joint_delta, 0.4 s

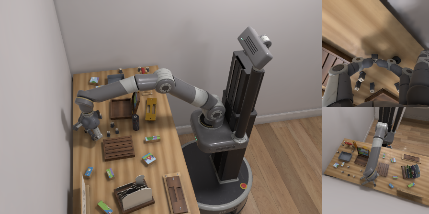R joints -4 43 -4 60 -25 92 28, 744 24 28, 0 0 -100, 58 -82 0, 8, tips 0 -18 158, 30 121 161, 0 13 160, -30 123 158. Torso joints 514. Base. Camera 613 1255 1433, -14 -69 -71, -98 19 1

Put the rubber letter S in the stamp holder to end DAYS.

R499499499493496511496492t500503498i500492507m500497498r500489508 B500500500
